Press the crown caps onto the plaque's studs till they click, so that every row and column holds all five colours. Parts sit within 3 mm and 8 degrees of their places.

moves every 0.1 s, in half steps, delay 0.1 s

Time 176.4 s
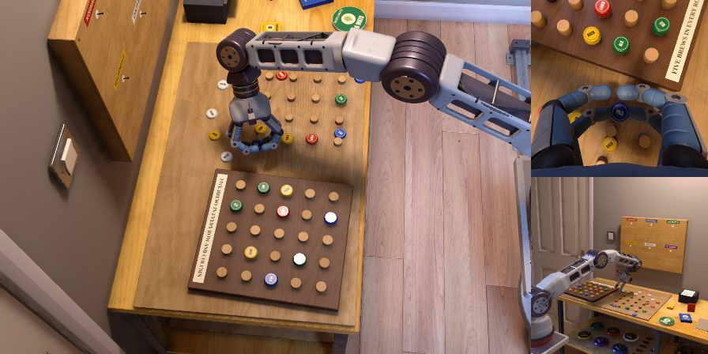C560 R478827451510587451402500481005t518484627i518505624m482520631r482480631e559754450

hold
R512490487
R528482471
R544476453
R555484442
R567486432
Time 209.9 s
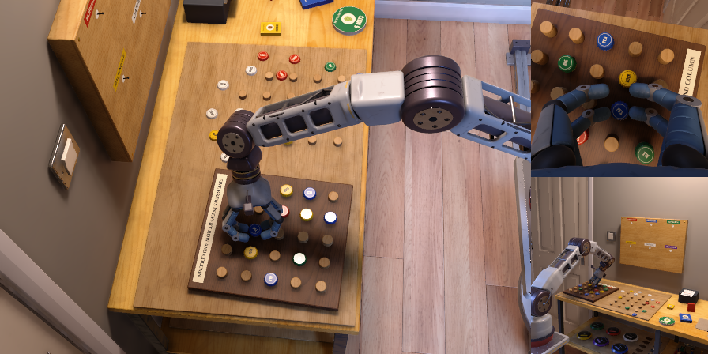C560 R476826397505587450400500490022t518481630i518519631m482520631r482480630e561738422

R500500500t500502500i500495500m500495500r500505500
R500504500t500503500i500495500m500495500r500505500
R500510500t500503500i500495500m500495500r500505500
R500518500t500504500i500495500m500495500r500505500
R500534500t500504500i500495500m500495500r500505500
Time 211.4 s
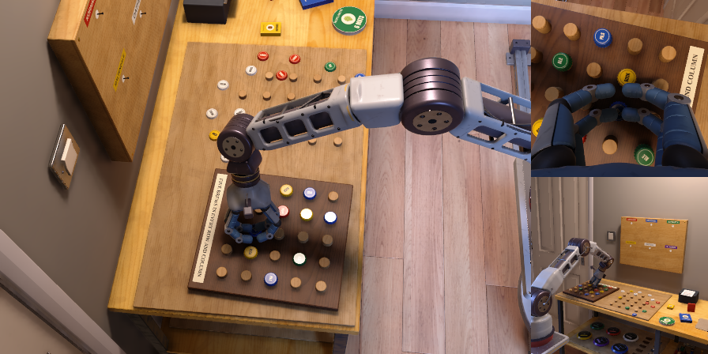C560 R476828397505588452400500491011t518486631i518513631m482513629r482487630e560738422

R476480559494516500500t500489500i500512500m500512499r500488499
R470484577494520500500t500490501i500511500m500507499r500492498
R466488590496522501500t500493501m500502499r500497498
R464492598496522501500
R461498599496522501500t500499499
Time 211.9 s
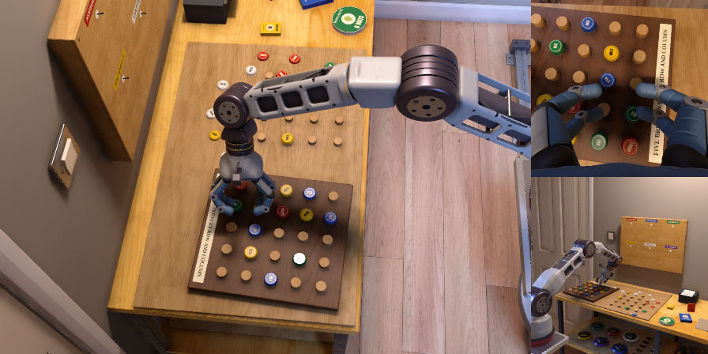C560 R470822413497585447400500505044t518470632i518530631m482531631r482469631e560741432

R461500601496522501500
R461506599496522501500
R464512598496522501500
R469520582496520501500
R476522566498518501500
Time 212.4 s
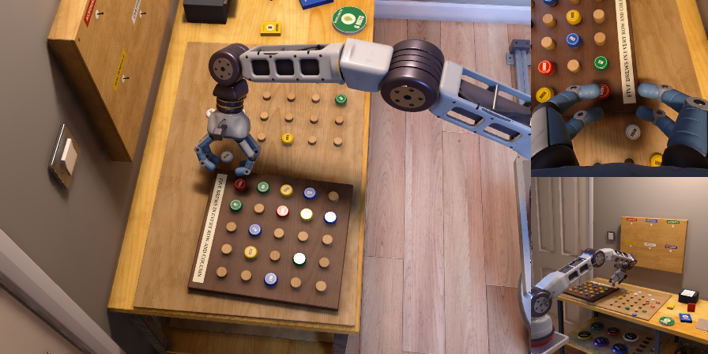C560 R459823439487583445403500524046t518469631i518531631m482531631r482469630e557755446

R483526541499512502500
R491524522499506502500
R496522507
R499516502
R500510500
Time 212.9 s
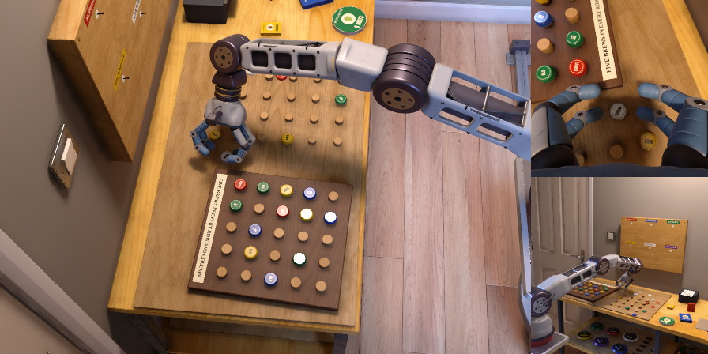C560 R455829449481582446406500533046t518469631i518531631m482531631r482469630e555765452

hold
hold
R502514499i500498500m500498500r500502500
R507528498t500504500i500495500m500495500r500505500
R506530500t500507500i500491500m500491500r500508500
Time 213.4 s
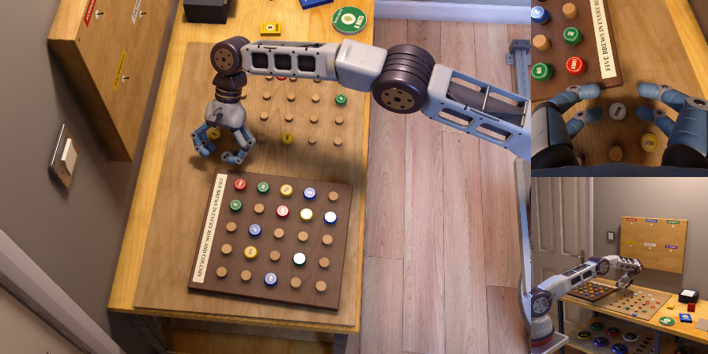C560 R456831449481582446406500533046t518469631i518531631m482531631r482469630e555765452

R502518501t500510500i500489500m500489500r500511500
R500510500t500511500i500488500m500488500r500512500
Rt500509500i500495500m500495500r500505500
Rt500506500i500495500
R500504500t500494499i500498498m500496498r500504498
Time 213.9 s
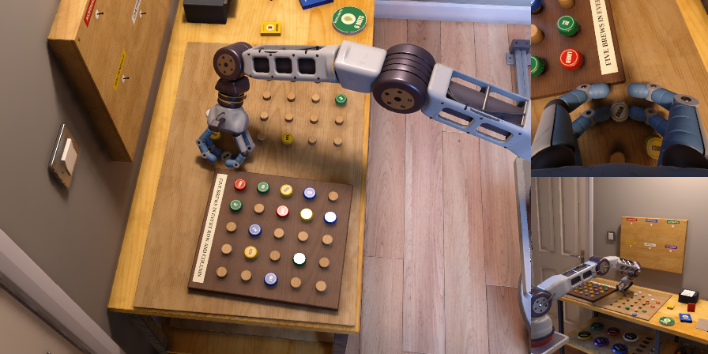C560 R456835449481582446406500533020t518482631i518518631m482520631r482480631e555765452

R500500500t500496497i500492495m500491495r500509495
R500494500t500501496i500488492m500485492r500515492
R500482500i500489494m500484492r500516492
R501470498t500504498
R505462489i500498500
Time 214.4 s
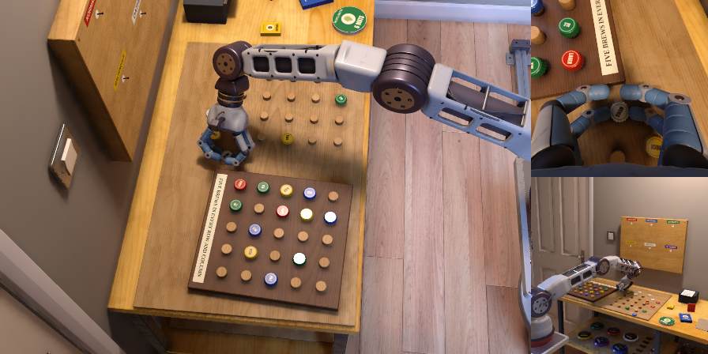C560 R456833449481582446406500533008t518483627i518507624m482520630r482480631e555764452

R510460480
R509472484
R504490493
hold
hold
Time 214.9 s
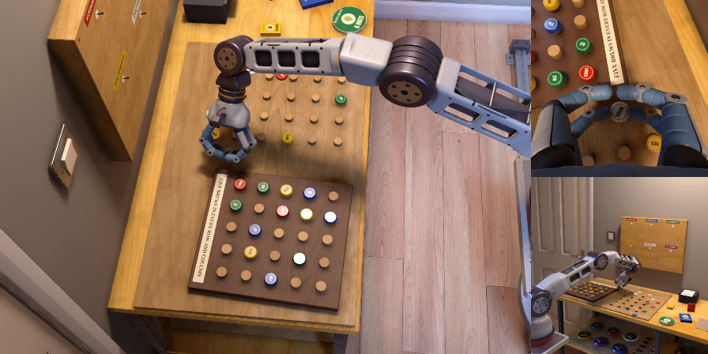C560 R458826446481582446406500533005t518484626i518505624m482520630r482480631e557757450

hold
R507492485
R516482469
R526478447
R534484437
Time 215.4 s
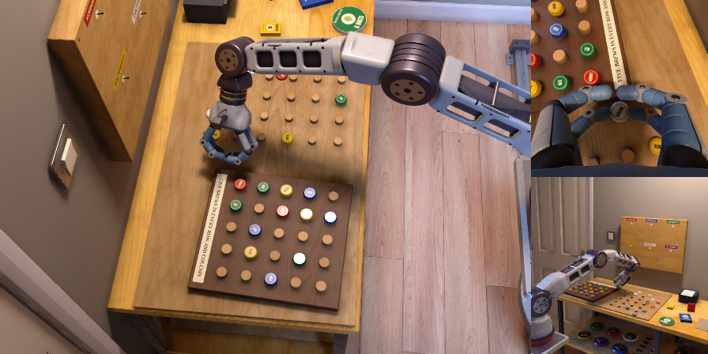C560 R459824443481582445406500533005t518484626i518505624m482520630r482480631e559752448

R540488424
R544492417
R545496413
R544498417
R538500430
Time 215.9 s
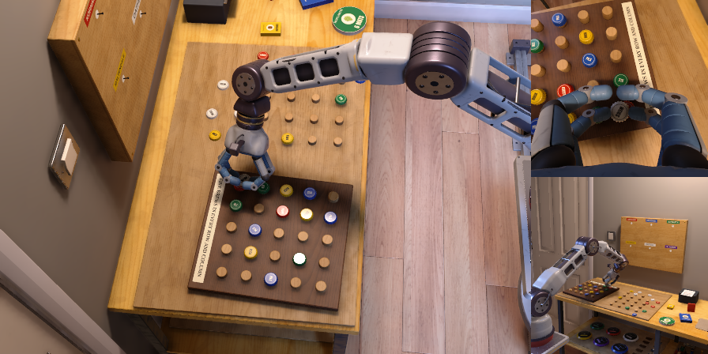C560 R470822423481582446406500533005t518484626i518505624m482520630r482480631e566733437

R529500446
R517504465
R510510482
R504514493
R501514498
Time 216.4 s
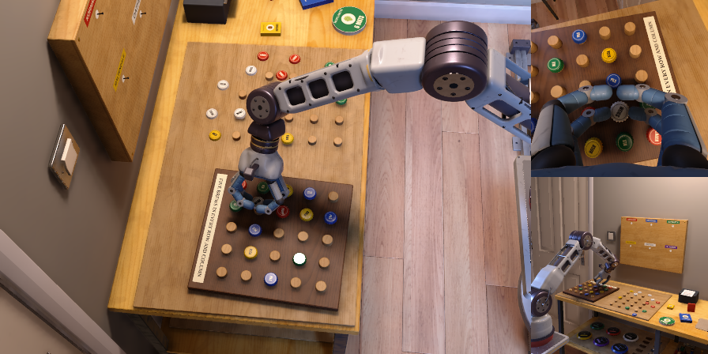C560 R476823411481582446406500533005t518484626i518505624m482520630r482480631e570726431

R500510500
hold
hold
hold
R500510500t500499501i500501501m500485493r500515493
R499518502t500499502i500506503m500490496r500510496
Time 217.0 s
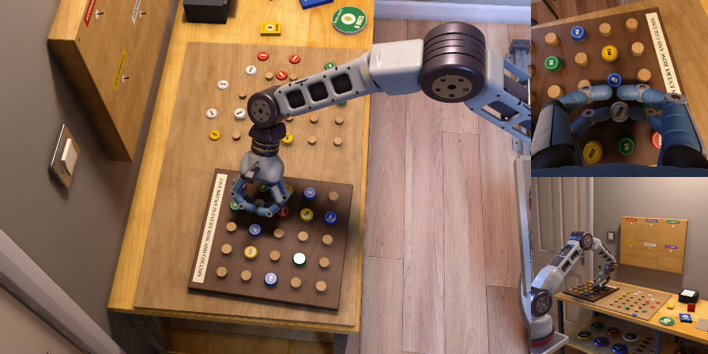C560 R476825410481582446406500533005t518484626i518505624m482520630r482480631e569727431

R500522500t500498504i500511506m500496499r500504499
R500516500i500512506m500499500r500502500
R500512500i500509504m500498500
Rt500499501
Ri500502500r500503499
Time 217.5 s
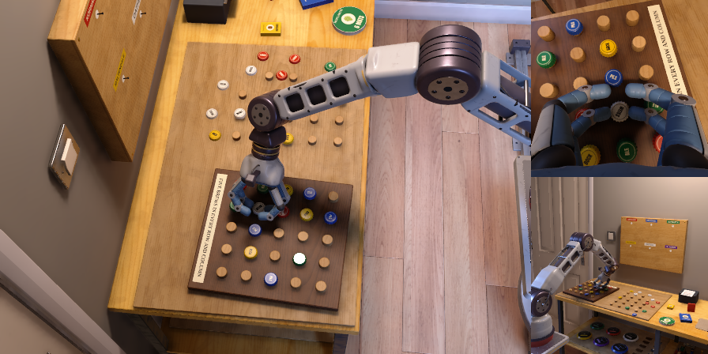C560 R476828411481582446406500533018t518482630i518516630m482520631r482480631e568729431

hold
Rt500498500i500502500m500499499r500502499
R500502500t500496500i500505500m500502499r500498499
R500498500t500496500m500503499
R500490500m500503500r500497499
R500482500r500498500
R500486500
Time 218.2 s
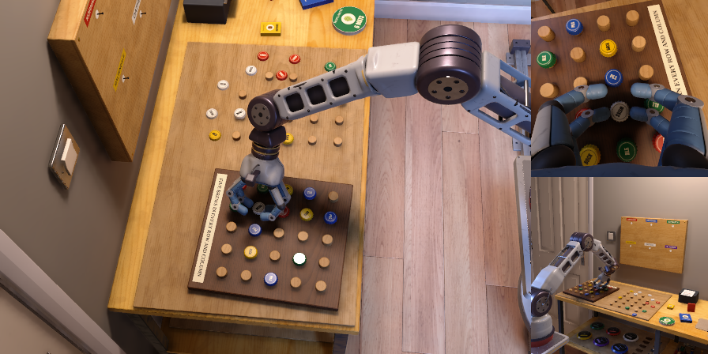C560 R476828411481582446406500533029t518477631i518523631m482522630r482478630e568728431

R500494500
hold
hold
R501498498t500505500i500496500m500497500r500503500
Rt500506500i500495500m500495500r500504500
Ri500495500r500504500
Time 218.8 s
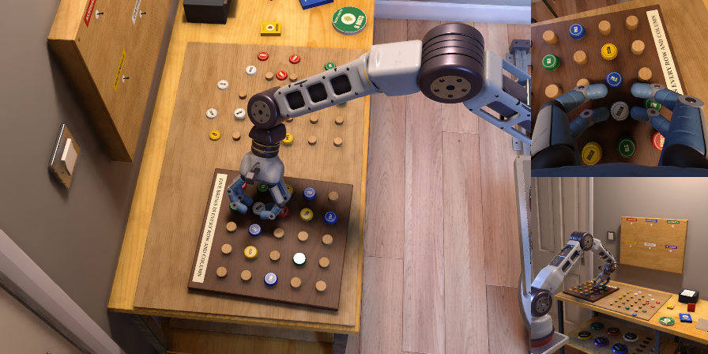C560 R476826410481582446406500533026t518479631i518522631m482522630r482478630e569728431

R500498500t500503500i500495500m500495500r500504500
R500500500t500502500i500495500m500495500r500504500
R500504500t500502500i500495500m500495500r500504500
R500510500t500503500i500495500m500495500r500504500
R500516500t500503500i500495500m500495500r500504500
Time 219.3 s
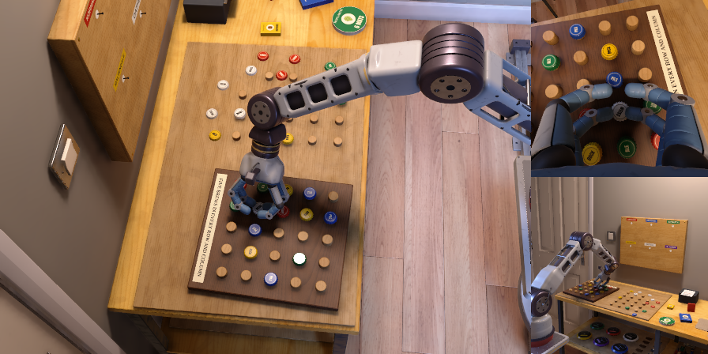C560 R476826410481582446406500533014t518484631i518514631m482514630r482484630e569728431

R500534500t500504500i500495500m500495500r500504501
R502550501501500498500t500504500i500495500m500496501r500504501
R502550501t500504500i500495500m500497502
R504548499t500504500i500495500m500497502r500503502
R504548499t500504500r500503503
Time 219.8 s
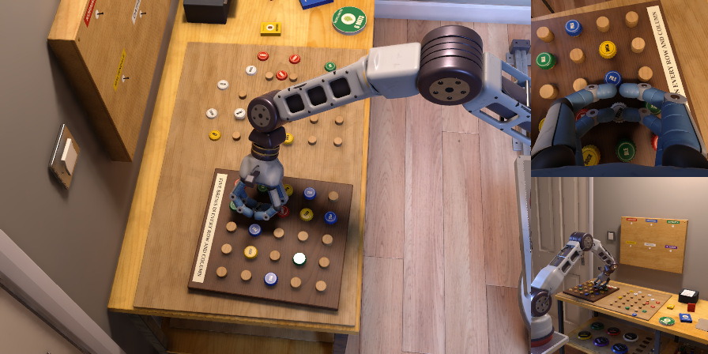C560 R476828410480583447406499533000t518491631i518506631m482511628r482486628e568729430

Rt500504500m500498503r500502503
R504542499t500496499i500507499m500502503
R504516499t500492500i500510499m500506504r500499504
R503490503t500488500i500513499m500511504r500494504
R495478517496504501500t500488501i500513500m500516504r500488504
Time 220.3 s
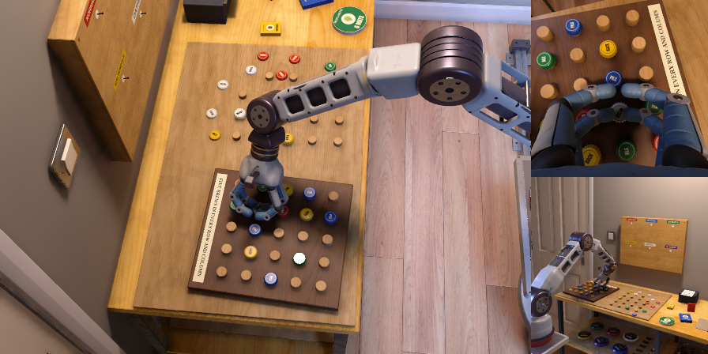C560 R476828410482583448406500533009t518487631i518512630m482512629r482487629e568728430

R482472532498510501500t500488500i500512500m500517502r500485502
R472478550500516500500t500489500i500512500m500512500r500488500
R464484564502520499500t500491501i500510500m500506499r500492499
R458490577502520499500i500506500
R454496584502520499500t500498500
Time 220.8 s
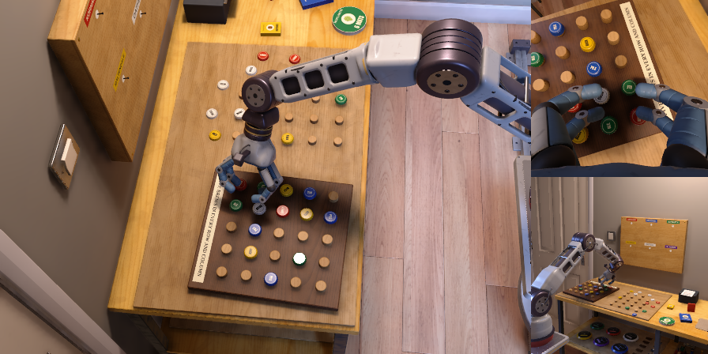C560 R470822422476583450410500544043t518470632i518529630m482531631r482470631e568729434

R452498588502520499500t500500499
R452500588504522499500t500500498
R453502586504522499500t500500499
R453502586504520499500
R454508589503520497500
